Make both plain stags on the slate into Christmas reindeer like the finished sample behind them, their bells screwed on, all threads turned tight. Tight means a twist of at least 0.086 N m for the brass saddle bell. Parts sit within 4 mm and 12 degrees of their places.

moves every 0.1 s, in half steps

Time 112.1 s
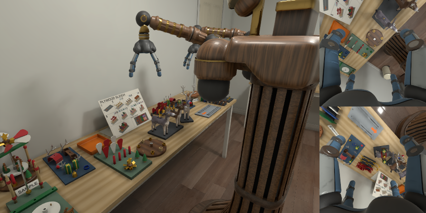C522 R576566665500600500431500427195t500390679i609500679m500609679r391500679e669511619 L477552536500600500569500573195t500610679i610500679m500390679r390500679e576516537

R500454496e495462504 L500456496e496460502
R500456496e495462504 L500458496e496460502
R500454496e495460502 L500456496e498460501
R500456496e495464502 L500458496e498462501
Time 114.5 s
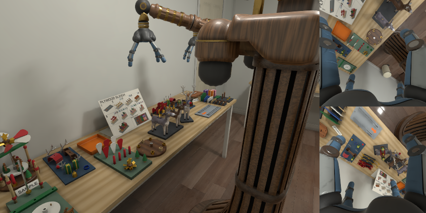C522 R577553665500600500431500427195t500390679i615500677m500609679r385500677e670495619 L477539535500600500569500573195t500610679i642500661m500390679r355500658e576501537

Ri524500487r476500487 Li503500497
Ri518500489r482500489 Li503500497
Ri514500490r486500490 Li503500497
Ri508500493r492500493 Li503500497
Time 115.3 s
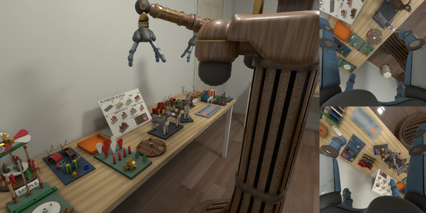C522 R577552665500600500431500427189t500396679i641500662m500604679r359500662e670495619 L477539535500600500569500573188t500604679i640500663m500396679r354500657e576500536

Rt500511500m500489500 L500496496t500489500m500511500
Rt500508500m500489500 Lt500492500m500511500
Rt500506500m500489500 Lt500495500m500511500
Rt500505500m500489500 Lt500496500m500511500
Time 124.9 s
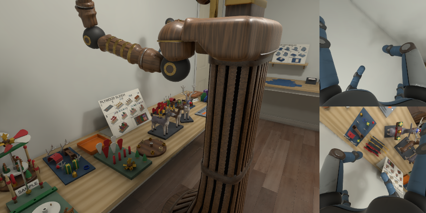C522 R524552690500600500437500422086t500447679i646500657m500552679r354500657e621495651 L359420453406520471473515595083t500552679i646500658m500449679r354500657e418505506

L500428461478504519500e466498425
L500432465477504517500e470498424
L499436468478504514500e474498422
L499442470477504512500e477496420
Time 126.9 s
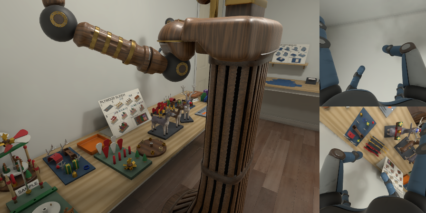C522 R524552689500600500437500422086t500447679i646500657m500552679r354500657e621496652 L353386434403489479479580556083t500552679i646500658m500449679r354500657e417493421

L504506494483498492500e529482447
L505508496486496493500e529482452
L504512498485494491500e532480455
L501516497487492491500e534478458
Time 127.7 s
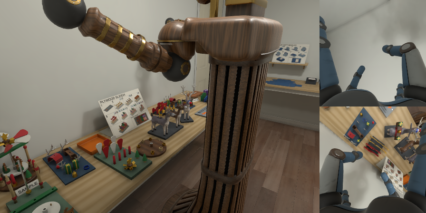C522 R524552689500600500437500422086t500447679i646500657m500552679r354500657e620495652 L352394431405497468485592536083t500552679i646500658m500449679r354500657e433484400

L496532482491488489500e533482472
L495532480491488489500e531480477
L495534478493488490500e529480481
L496534476493488490500e530482480
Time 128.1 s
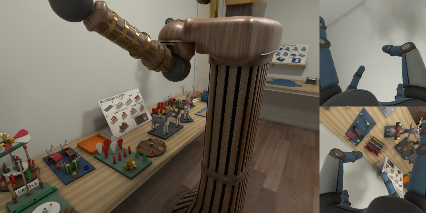C522 R524552689500600500437500422086t500447679i646500657m500552679r354500657e620496652 L351401428409501459488595529083t500552679i646500658m500449679r354500657e440480394

L496534471495488489500e529482482
L495534469495488489500e527484486
L498532470495490489500e525484487
L499532468498490490500e525486487
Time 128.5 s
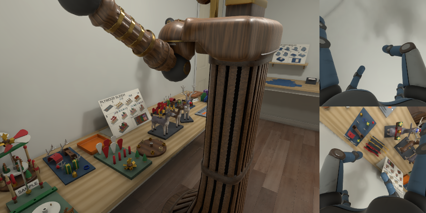C522 R524552689500600500437500422086t500447679i646500657m500552679r354500657e620495652 L349410420414507450494597523083t500552679i646500658m500449679r354500657e447477389

L499530468498490490500e522486490
L499530470496490491500e519486494
L502526471497490493500e519488494
L502526471499490494500e517490494
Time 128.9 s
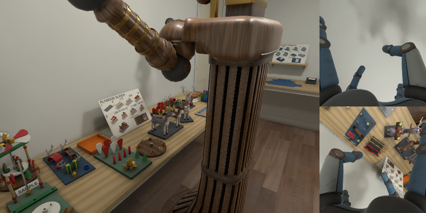C522 R524552689500600500437500422086t500447679i646500657m500552679r354500657e620496652 L349417414419510443498598521083t500552679i646500658m500449679r354500657e453474386

L503522472499492494500e514490496
L504520474499494494500e512492497
L503518477499494494500e510492498
L504514479498494496500e508492499
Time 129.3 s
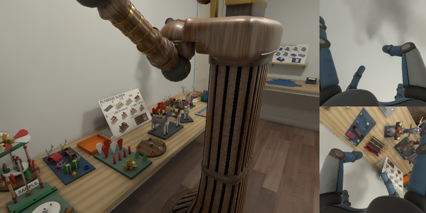C522 R524552689500600500437500422086t500447679i646500657m500552679r354500657e620496652 L349422408422513439501598520083t500552679i646500658m500449679r354500657e456473385

L503512481498494496500e506494499
L504512485500496496500e503496501
L504508489501498497500e501496502
L503504492499498498500e501498502
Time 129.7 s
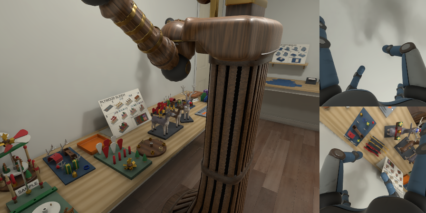C522 R524552689500600500437500422086t500447679i646500657m500552679r354500657e620495652 L349424406424515436503598519083t500552679i646500658m500449679r354500657e458472384

L504500494e500498504
hold
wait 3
L504500498
L504500500
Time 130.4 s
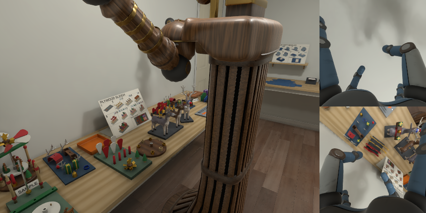C522 R524552689500600500437500422086t500447679i646500657m500552679r354500657e620496652 L349424405425515436503598519083t500552679i646500658m500449679r354500657e459472384

hold
hold
L504502500
L503520507503502497500e470526501
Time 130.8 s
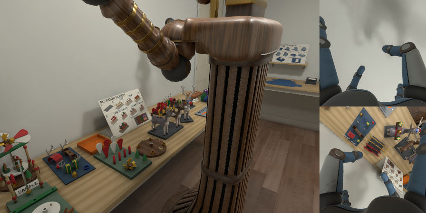C522 R524552689500600500437500422086t500447679i646500657m500552679r354500657e620496652 L349425406425515436503598519083t500552679i646500658m500449679r354500657e459472384

L501544517505504491500e444554501
L497572528506506484500e440562503
L496588535507508481500
L498594540507510481500
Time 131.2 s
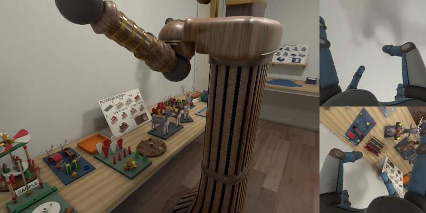C522 R524552689500600500437500422086t500447679i646500657m500552679r354500657e620496652 L349439412423525441514596523083t500552679i646500658m500449679r354500657e448484383

L501596541508510479500e474534501
L501596541508508479500e483522501
L499596542508508479500e480524505
L497596543510510478500e470538507
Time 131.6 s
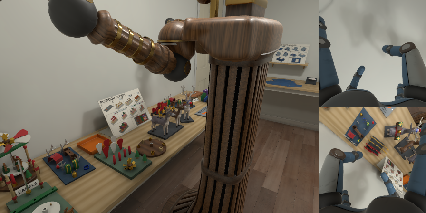C522 R524552689500600500437500422086t500447679i646500657m500552679r354500657e620495652 L348461422424539447529592526083t500552679i646500658m500449679r354500657e444491382

L497598543510510478500e470538507
L496598541508510479500e489518500
L498596538508510479500e494512501
L500594539510510478500e492512501
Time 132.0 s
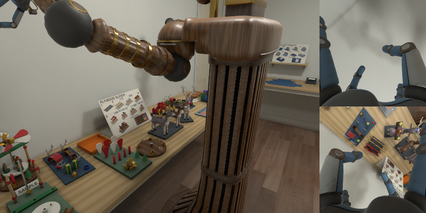C522 R524552689500600500437500422086t500447679i646500657m500552679r354500657e620496652 L347484431428553456545585528083t500552679i646500658m500449679r354500657e441496382

L499596542510510478500e496502502
L499596542508510479500e491510504
L498596540508510479500e489514505
L496596541511510480500e488510508
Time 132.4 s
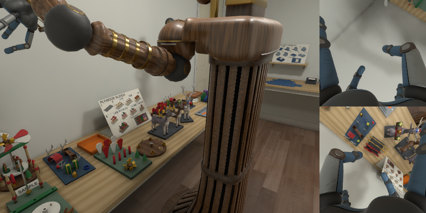C522 R524552689500600500437500422086t500447679i646500657m500552679r354500657e620496652 L346504440433565463558576529083t500552679i646500658m500449679r354500657e440498382

R501502497 L496596541511510480500e478526510
R496522495500496500500 L498596540510512478500e468546512
R490546493501494502500 L496598541508512479500e475530513
R483568492503492503500 L496598541508510479500e483514512
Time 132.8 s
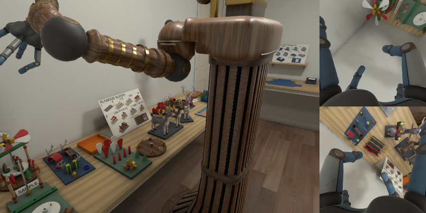C522 R522557689500600500439500421086t500447679i646500657m500552679r354500657e620498653 L345529451443578473573562528083t500552679i646500658m500449679r354500657e436504384

R481586493503490503500 L497596543509510481500e476528515
R479596492503488503500 L497596543511510480500e468552517
R477598488503486503500 L496596541510510478500e465560520
R475598487503486503500 L496596541508510479500e467554524
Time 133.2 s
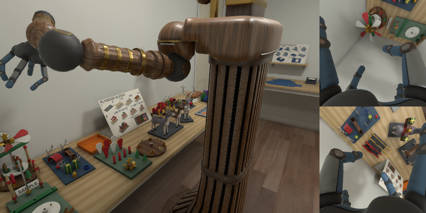C522 R517578687498600502447501415086t500447679i646500657m500552679r354500657e619509656 L344551461455588483584548526083t500552679i646500658m500449679r354500657e430513387

R475598489503486503500 L496598539509510481500e470556522
R478598490504488505500 L496598541509512481500e468562527
R479598487504488505500 L498596540509510481500e471560528
R477598488503486503500 L499596542509510481500
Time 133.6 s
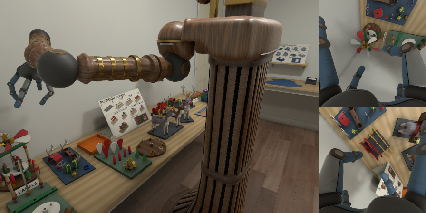C522 R511600685496600505455502411086t500447679i646500657m500552679r354500657e616521659 L343574471468594491592533522083t500552679i646500658m500449679r354500657e424526392

R475600489503486503500e474558511 L496596541507510481500
R476600491504488505500e475556509 L495598542507510481500
R478598490504488505500e479560507 L495598544509510481500
R478598490504486505500e476562506 L496596541509510481500e486532528
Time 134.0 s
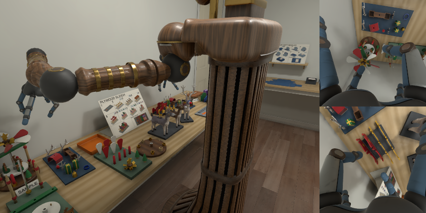C522 R506620683494600506464503407086t500447679i646500657m500552679r354500657e612534661 L342594479481598497597519517083t500552679i646500658m500449679r354500657e419539400

R477598488504488505500e473560503 L498596540509510481500e477556547
R480594489503488503500e472560502 L498592538507508481500e477576556
R481586491503488503500e471554500 L496588539508508483500e481562555
R483570492503492503500e476544500 L498572529505506487500e486540546
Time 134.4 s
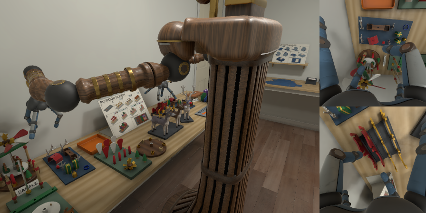C522 R500644681491599507474505403086t500447679i646500657m500552679r354500657e607546661 L341618490498600505600502510083t500552679i646500658m500449679r354500657e415551409

R489548494502494504500 L501550522505506491500
R497524497 L500522511
L503504501
L504498498
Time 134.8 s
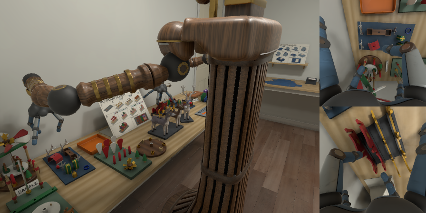C522 R498651680489599508477505403086t500447679i646500657m500552679r354500657e605551661 L341625493502600507600497507083t500552679i646500658m500449679r354500657e414555413

hold
R502500499
hold
hold
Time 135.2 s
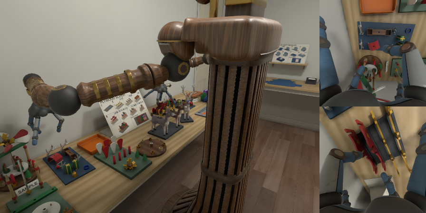C522 R498651680489599508477505403086t500447679i646500657m500552679r354500657e605551661 L341625493502600507600498507083t500552679i646500658m500449679r354500657e414555413

hold
R503498501 L502496499
R503498503
hold
hold
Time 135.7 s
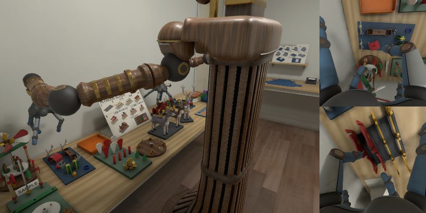C522 R498651681489599508477505403086t500447679i646500657m500552679r354500657e605551661 L341625493502600507600498507083t500552679i646500658m500449679r354500657e414555413

hold
L504522498
L503550497499500498500
L503574497e501536517
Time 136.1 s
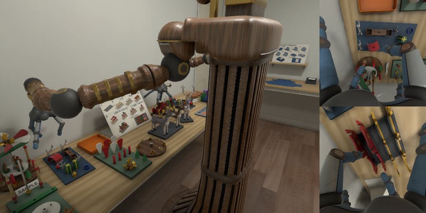C522 R498651681489599508477505403086t500447679i646500657m500552679r354500657e605551661 L341630493503600507600497507083t500552679i646500658m500449679r354500657e414559414

L503584497e503538516
L503574497e504536514
L504552498e502530514
L504526498e500516511
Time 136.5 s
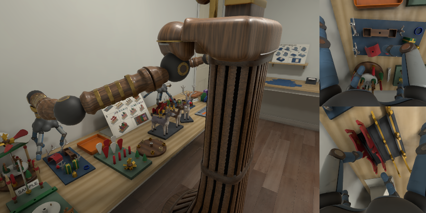C522 R498651681489599508477505403086t500447679i646500657m500552679r354500657e605551661 L341647492503600507600496507083t500552679i646500658m500449679r354500657e415566416

L504508498
hold
L503498501
hold
hold
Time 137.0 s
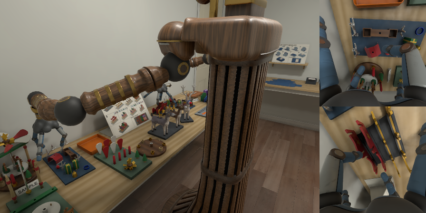C522 R498651681489599508477505403086t500447679i646500657m500552679r354500657e605551661 L341648492503600507600497507083t500552679i646500658m500449679r354500657e415567416

L500518500
L499540498
L500554500
L500556500e500524520
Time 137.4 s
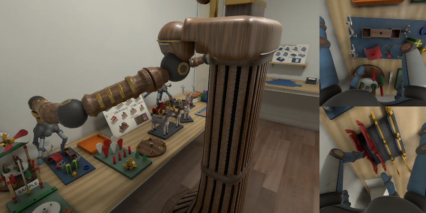C522 R498651681489599508477505403086t500447679i646500657m500552679r354500657e605551661 L341656493503600507600496507083t500552679i646500658m500449679r354500657e416571418

L502558499
L501552497
R502498499 L504540498
L502528499
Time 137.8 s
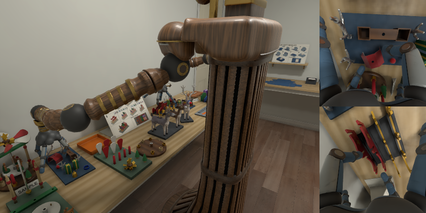C522 R498651681489599508477505403086t500447679i646500657m500552679r354500657e605551661 L341667492503600507600496507083t500552679i646500658m500449679r354500657e417576420

L502514499
hold
L502498499
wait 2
Lt500495500m500505500
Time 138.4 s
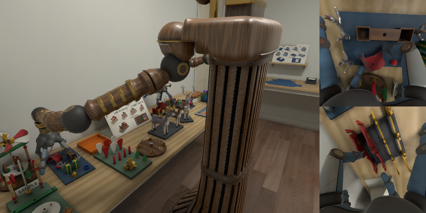C522 R498651681489599508477505403086t500447679i646500657m500552679r354500657e605551661 L341670492503600507600497507083t500552679i646500658m500449679r354500657e417577421

hold
Lt500495500m500505500
Lt500495500m500505500
Lt500495500m500505500
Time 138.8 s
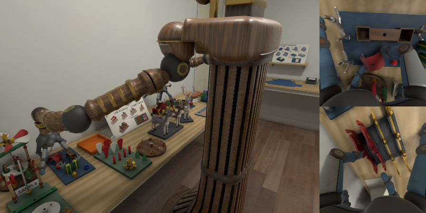C522 R498651681489599508477505403086t500447679i646500657m500552679r354500657e605551661 L341670492503600507600497507071t500545679i646500658m500454679r354500657e417577421

Lt500499500m500501500
Lt500498499i497500502m500505498r503500503
Li493500506r507500506
L502486499t500496499i493500506m500506498r507500506
L502462499i494500505r506500505e493478499
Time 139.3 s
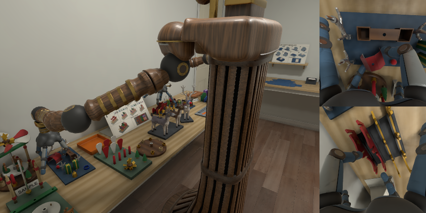C522 R498651681489599508477505403086t500447679i646500657m500552679r354500657e605551661 L341668492503600507600497507070t500545679i640500663m500456679r360500662e417577421

L504434498i492500506r506500505e490464492
L504412500t500496499r505500504e487458491
L503398501e487456491
L500392500i497500502r501500500e486450493
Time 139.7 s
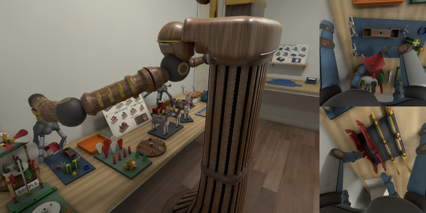C522 R498651681489599508477505403086t500447679i646500657m500552679r354500657e605551661 L341648492502600507600497507069t500545679i633500668m500456679r365500667e415568416

L504392500500504500500e487448495
L510390502500508500500r501500501e488448497
L525400511500520500500r503500502e491454495
L547418523499540503500e496462491
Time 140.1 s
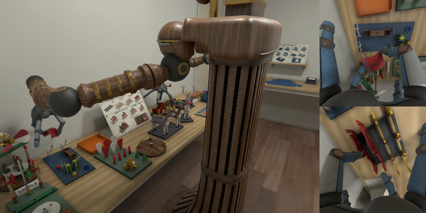C522 R498651681489599508477505403086t500447679i646500657m500552679r354500657e605551661 L345626494502600506600499495069t500545679i632500668m500456679r367500668e414556413

L567442531499558503500r501500500e499474492
L575470534499568503500r501500500e500488496
L576492538502570504500e501498497
L578500537502570504500
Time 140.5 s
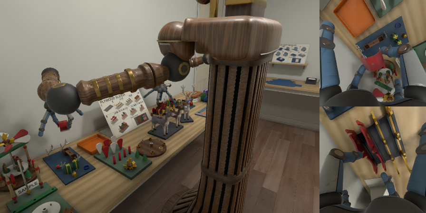C522 R498651681489599508477505403086t500447679i646500657m500552679r354500657e605551661 L361620502501600506585503447069t500545679i632500668m500456679r369500668e415553409

L578500537501570502500
L578500537501570502500e495498509
L580500536500570504500e495496509
L580498536500570504500e494496511
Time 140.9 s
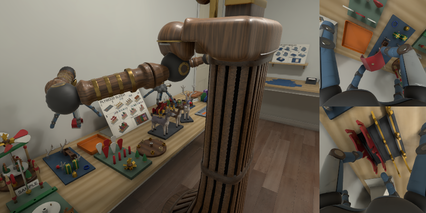C522 R498651681489599508477505403086t500447679i646500657m500552679r354500657e605551661 L378620511500600505544505410069t500545679i632500668m500456679r369500668e415552409

L578498537501570502500e492498517
L577500535501570502500e491500519
L577500535502568504500e490498522
L577498535500568504500e487494525
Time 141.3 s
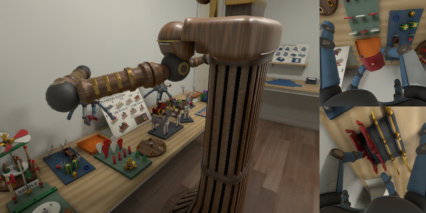C522 R498651681489599508477505403086t500447679i646500657m500552679r354500657e605551661 L395620519499600505491505401069t500545679i632500668m500456679r369500668e414551411

L578498537499570503500e484492533
L578500537499570503500e484494538
L578500537499570503500e483494545
L577498535499570503500e483492545
